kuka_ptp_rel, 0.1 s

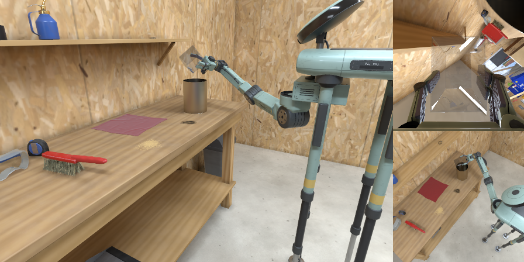R joints 46 90 -35 33 -34 92 81, 850 -178 1226, 27 93 24, -73 36 -58, 79. Torso joints 585. Camera 63 1182 1345, 47 -81 -35, -87 -50 -1

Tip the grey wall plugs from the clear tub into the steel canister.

PTP_REL {A1 -0.01, A2 -0.14, A3 0.13, A4 0.01, A5 0.13, A6 -0.36, A7 -0.12}
GRIP(70.8)
